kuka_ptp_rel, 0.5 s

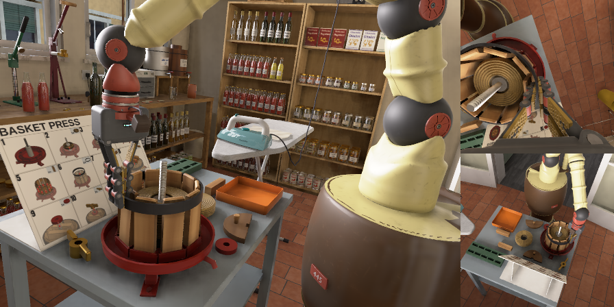R joints 11 21 28 83 0 48 53, 634 -122 182, 0 0 -100, 90 43 0, 4. Torso joints 255. Base. Camera 644 467 460, -36 -89 -29, -93 34 11

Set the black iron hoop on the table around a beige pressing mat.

PTP_REL {A1 2.35, A2 -5.59, A3 1.08, A4 4.20, A5 6.31, A6 -4.54, A7 -6.62}
GRIP(0.3)
